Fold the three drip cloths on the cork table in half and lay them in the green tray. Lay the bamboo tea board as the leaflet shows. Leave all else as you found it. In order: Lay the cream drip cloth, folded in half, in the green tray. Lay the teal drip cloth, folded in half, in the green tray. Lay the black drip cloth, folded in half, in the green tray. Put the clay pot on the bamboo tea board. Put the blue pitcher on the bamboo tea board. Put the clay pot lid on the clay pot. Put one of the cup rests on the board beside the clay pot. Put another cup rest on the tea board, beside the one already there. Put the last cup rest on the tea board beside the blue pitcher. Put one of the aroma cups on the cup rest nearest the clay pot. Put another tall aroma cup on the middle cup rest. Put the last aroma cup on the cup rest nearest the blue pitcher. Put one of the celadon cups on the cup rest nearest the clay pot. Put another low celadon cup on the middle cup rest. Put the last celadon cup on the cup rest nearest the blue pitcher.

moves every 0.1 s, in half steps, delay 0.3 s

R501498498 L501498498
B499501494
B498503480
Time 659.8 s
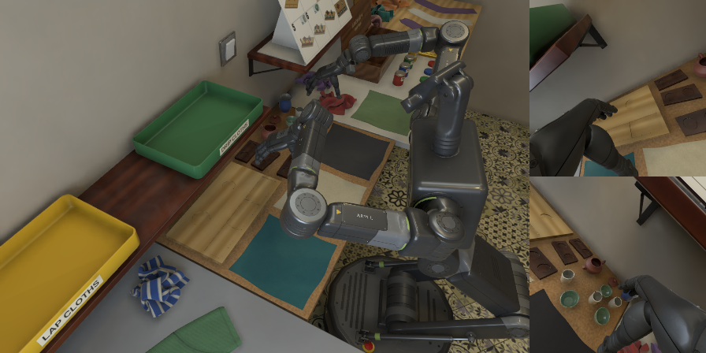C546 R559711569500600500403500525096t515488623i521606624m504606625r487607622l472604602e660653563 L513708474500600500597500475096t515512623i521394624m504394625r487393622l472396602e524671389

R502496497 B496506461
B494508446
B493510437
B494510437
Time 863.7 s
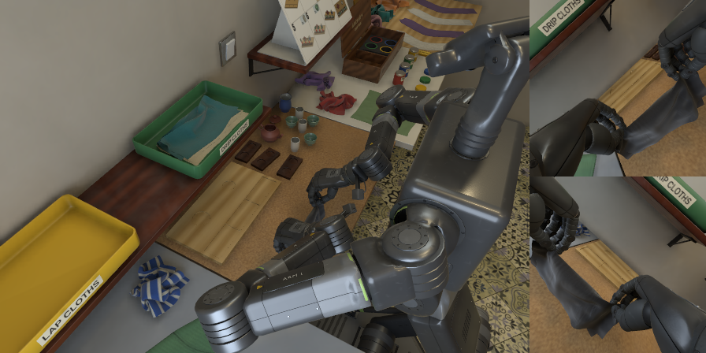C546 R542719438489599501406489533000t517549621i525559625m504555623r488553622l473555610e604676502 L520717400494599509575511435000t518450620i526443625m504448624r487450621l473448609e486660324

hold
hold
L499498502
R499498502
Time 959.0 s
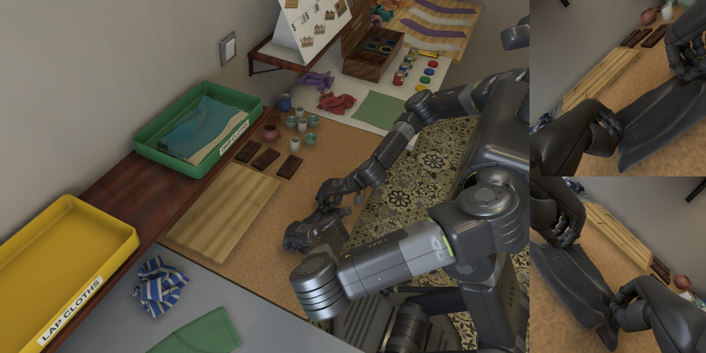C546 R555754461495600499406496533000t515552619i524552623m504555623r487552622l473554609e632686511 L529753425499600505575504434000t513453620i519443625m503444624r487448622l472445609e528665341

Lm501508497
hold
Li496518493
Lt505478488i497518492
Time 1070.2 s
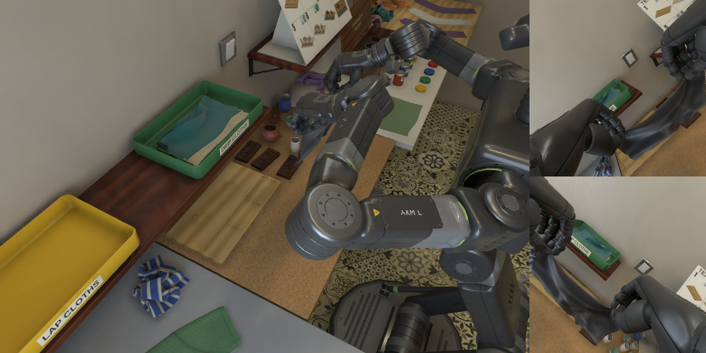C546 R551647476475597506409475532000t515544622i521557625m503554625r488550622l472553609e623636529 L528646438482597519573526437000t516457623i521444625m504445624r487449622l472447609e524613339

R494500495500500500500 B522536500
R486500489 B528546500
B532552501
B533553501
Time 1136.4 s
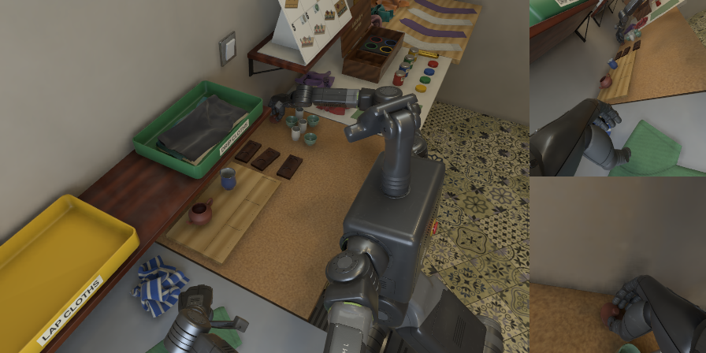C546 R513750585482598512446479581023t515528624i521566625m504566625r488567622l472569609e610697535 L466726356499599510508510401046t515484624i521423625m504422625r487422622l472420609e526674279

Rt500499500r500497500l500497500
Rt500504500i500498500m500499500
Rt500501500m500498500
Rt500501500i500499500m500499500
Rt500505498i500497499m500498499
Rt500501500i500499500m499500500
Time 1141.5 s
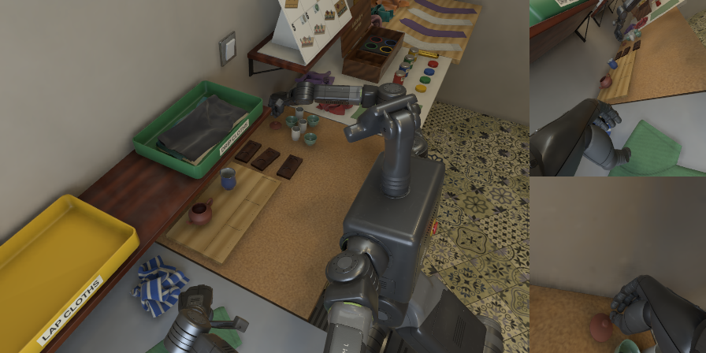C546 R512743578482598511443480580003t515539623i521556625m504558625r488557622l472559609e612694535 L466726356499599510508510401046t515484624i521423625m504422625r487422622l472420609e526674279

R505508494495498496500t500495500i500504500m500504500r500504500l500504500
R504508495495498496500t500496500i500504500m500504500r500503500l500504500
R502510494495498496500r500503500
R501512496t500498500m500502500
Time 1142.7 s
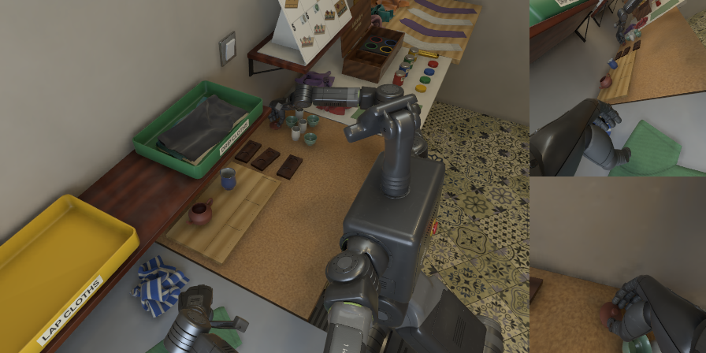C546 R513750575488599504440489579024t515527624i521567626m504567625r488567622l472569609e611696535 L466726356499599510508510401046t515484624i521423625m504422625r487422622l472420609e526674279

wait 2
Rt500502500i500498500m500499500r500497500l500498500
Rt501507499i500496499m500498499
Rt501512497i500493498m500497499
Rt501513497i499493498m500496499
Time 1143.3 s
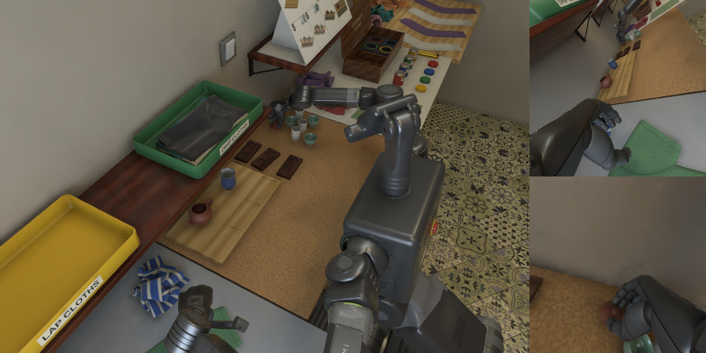C546 R513750575488599504440489579025t515527624i521567626m504567625r488567622l472569609e610696535 L466726356499599510508510401046t515484624i521423625m504422625r487422622l472420609e526674279

Rt500506498i500497499m500498499r500497500l500497500
Rt500501500m500499500r500495500l500494500
Rt500498500i500499500r500495500
hold
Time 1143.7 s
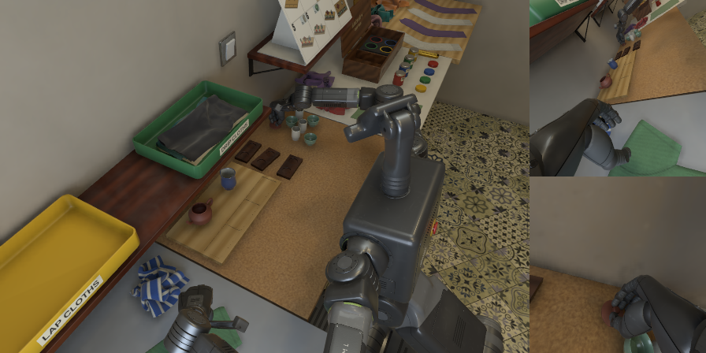C546 R513751575488599504440489579009t516538622i521561624m504563624r488565622l472567609e610696535 L466726356499599510508510401046t515484624i521423625m504422625r487422622l472420609e526674279

Rt500500501
Rt500501500
Rr500499500
Rt500500501m500499500l500498500
Rr500499500
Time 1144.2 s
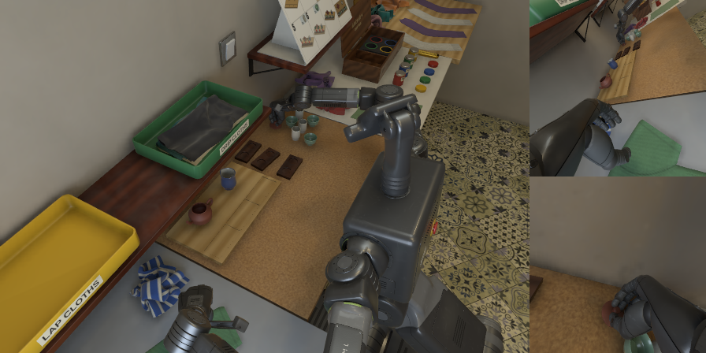C546 R513750575488599504440489579010t515536623i521560624m504563624r488559622l472561609e610696535 L466726356499599510508510401046t515484624i521423625m504422625r487422622l472420609e526674279

hold
Ri500498500m500499500r500498500
Rt500501499m500498500l501499500
Rt500502499
Rt500503499i500498500
Rt500504499i500497500
hold
R501494498t500505499i500496499m500497500r500499500l500499500
R501490498
R500484497m500497499
R498480496t501506499i499496499m500496499r500498500l500498500
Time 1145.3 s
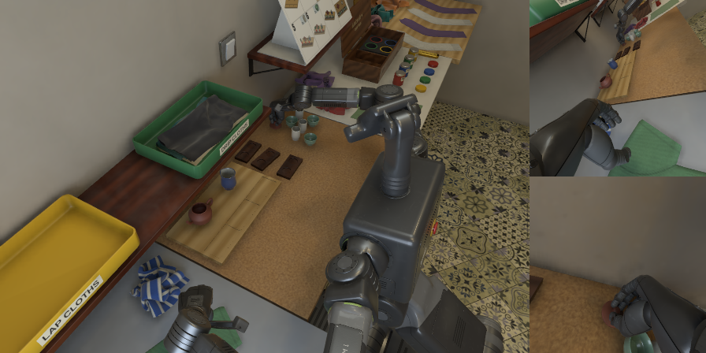C546 R513750575488599504440489579008t515537623i521559625m504561625r488556622l473558609e610696535 L466726356499599510508510401046t515484624i521423625m504422625r487422622l472420609e526674279

R498478493500498500500
R497482490
R498486486500496500500t500506498i500496499l500499500
R496490482
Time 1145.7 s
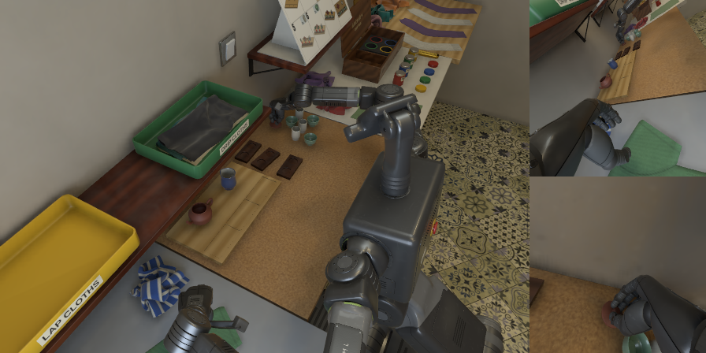C546 R513748575488599504440489579006t515538623i521558625m504560625r488555622l473557609e610695535 L466726356499599510508510401046t515484624i521423625m504422625r487422622l472420609e526674279

R497492480500496500500
R497494480
R498494483
R498496486
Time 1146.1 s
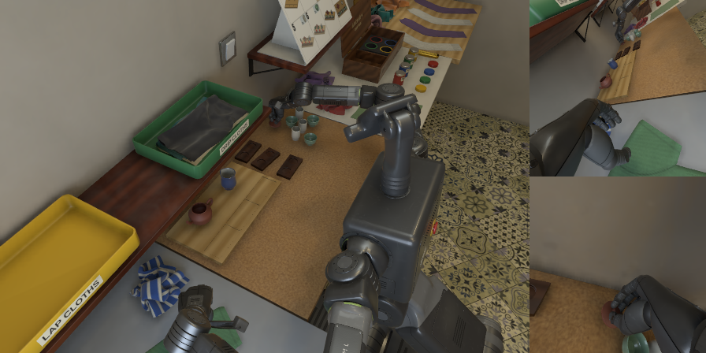C546 R512746572488599504438489578006t516538624i521558625m504560626r488554622l473555609e611695535 L466726356499599510508510401046t515484624i521423625m504422625r487422622l472420609e526674279

hold
hold
hold
R498496486500498500500
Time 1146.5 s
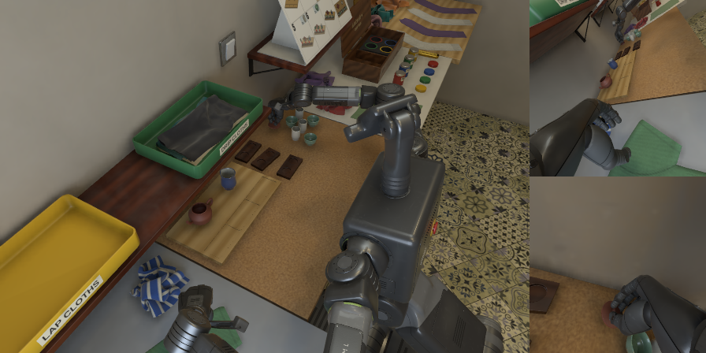C546 R511745569488599504437489577006t516538624i521557625m504560626r488554622l473555609e611695535 L466726356499599510508510401046t515484624i521423625m504422625r487422622l472420609e526674279

R494494471500496500500
R490490450502494501500e500492500
R487486438502494501500
R487484428502494501500
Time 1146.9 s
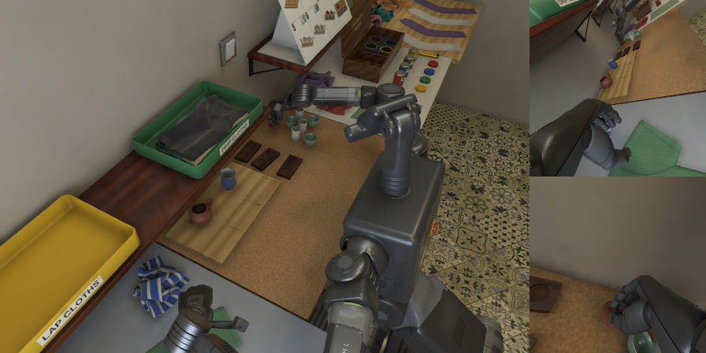C546 R511745567488599504437490577006t516538624i521557625m504560626r488554622l473555609e611695535 L466726356499599510508510401046t515484624i521423625m504422625r487422622l472420609e526674279

R485486426499494502500
R487488428499492502500
R487488428502492501500
R491490426502492501500
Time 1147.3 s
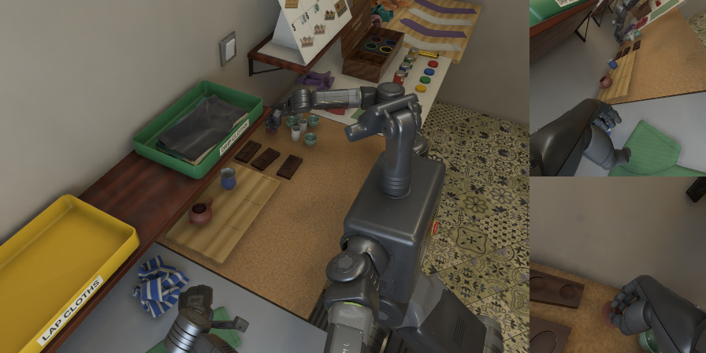C546 R509743555488599505434488574006t516538624i521557625m504560626r488554622l473555609e611694535 L466726356499599510508510401046t515484624i521423625m504422625r487422622l472420609e526673279

R491490426500494500500
R494490428500494500500t499506498m501496498e486496502
R492490427500492500500
R492490427500492500500
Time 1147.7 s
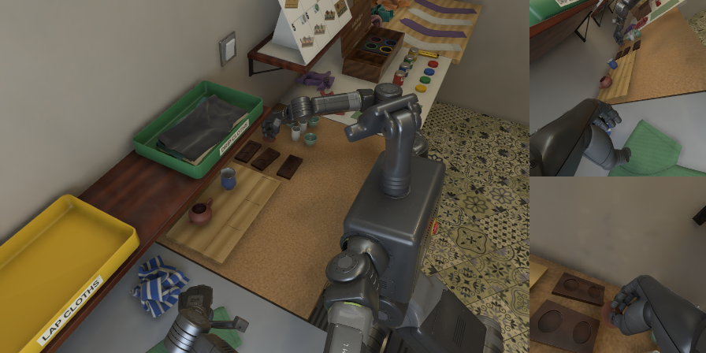C546 R506741541486599504430487571006t516538624i521557625m504560626r488554622l473555609e609695535 L466726356499599510508510401046t515484624i521423625m504422625r487422622l472420609e526673279

R490490427500492500500
R488490429502492501500
R486490429502492501500
R486490429499492502500
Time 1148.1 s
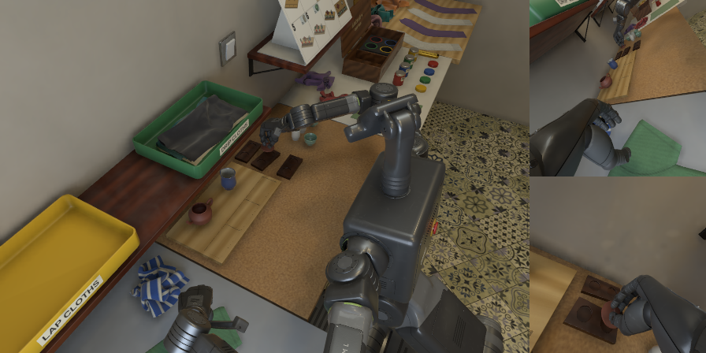C546 R504739526486599504427487567006t516538624i521557625m504560625r488554622l473555609e605694535 L466726356499599510508510401046t515484624i521423625m504422625r487422622l472420609e526673279

R484490428499494502500e454500495
R484492428502494501500
R482490427502494501500
R481492428502492501500
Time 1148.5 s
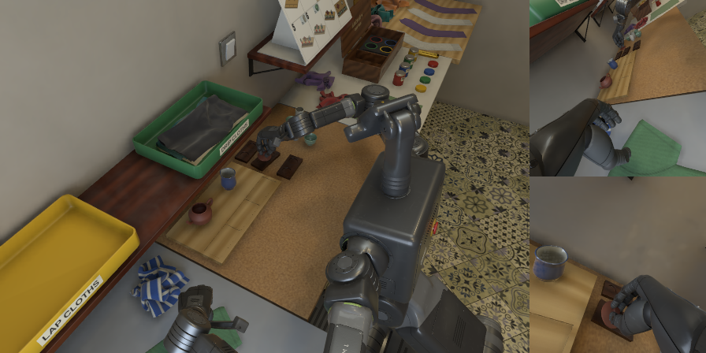C546 R501737512485599503424486563006t516538624i521557625m504560625r488554622l473555609e598696535 L466726356499599510508510401046t515484624i521423625m504422625r487422622l472420609e526673279

R480492430500492503500
R477492430500492503500
R476490432500494500500e436500479
R474490435502494501500e432496474
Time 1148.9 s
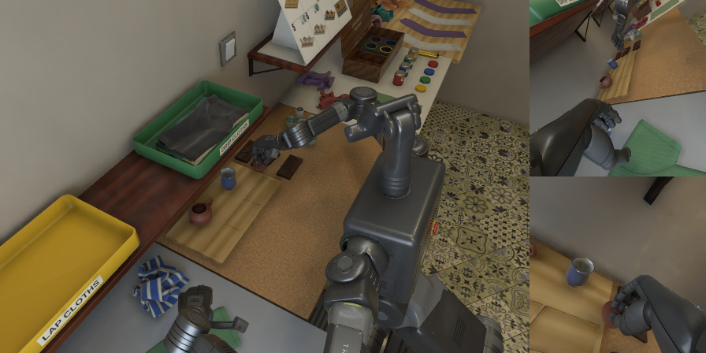C546 R497736498483599504421484560006t516538624i521557625m504560625r488554622l473555609e587697533 L466726356499599510508510401046t515484624i521423625m504422625r487422622l472420609e526673279

R471490436502494501500e435496474
R467492438500494503500e434502468
R462488437500496503500e432500464
R462490437502496504500e432500461
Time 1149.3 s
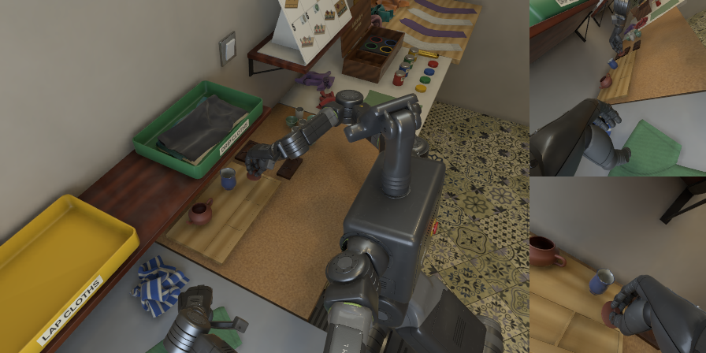C546 R492734484482598504419483556006t516538624i521557625m504560625r488554622l473555609e575697529 L466726356499599510508510401046t515484624i521423625m504422625r487422622l472420609e526673279

R460488437e432498457
R458490439502498504500e436498455
R457488440502498504500e440496453
R458490443502496504500e443496452
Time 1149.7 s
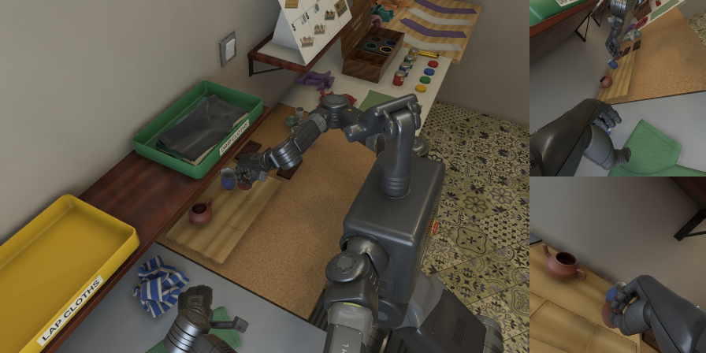C546 R484733472481598505417481553006t516538624i521557625m504560625r488554622l473555609e562697522 L466726356499599510508510401046t515484624i521423625m504422625r487422622l472420609e526673279

R456490445e448496453
R456492449500498503500
R453494452500498503500
R447496460502498504500
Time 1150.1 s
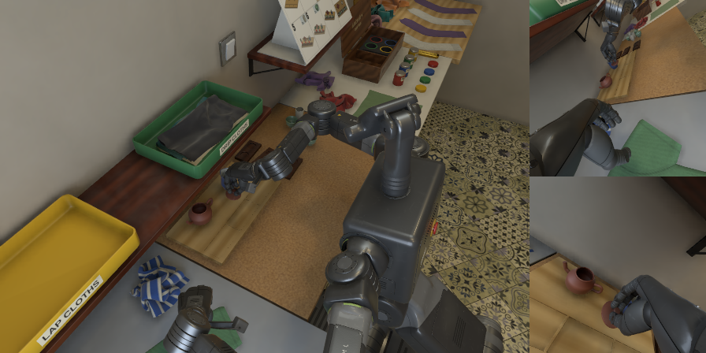C546 R475731460479598506417479552006t515538624i521557625m504560625r488554622l473555609e550697513 L466726356499599510508510401046t515484624i521423625m504422625r487422622l472420609e526673279

R442498467
R444498475
R448496483500500503500t500508497i500496498e473492462
R458496489t500510496i500495498e482492471
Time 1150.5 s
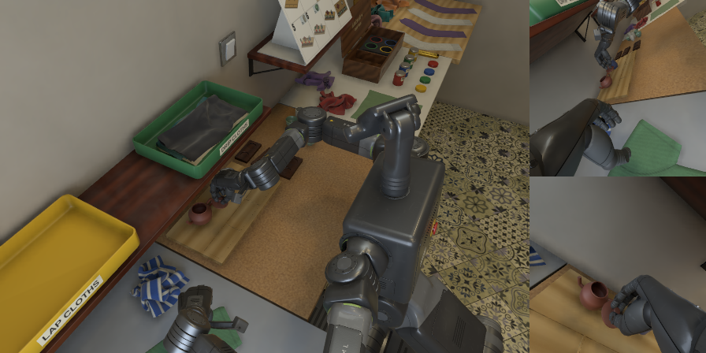C546 R465731451477597506417477550006t515537624i521557625m504560625r488554622l473555609e541696504 L466726356499599510508510401046t515484624i521423625m504422625r487422622l472420609e526673279

R470496493m500495498e485494476
R487498498t499508498i499496499e492498487
Rt499505498i499497499m500496498
hold
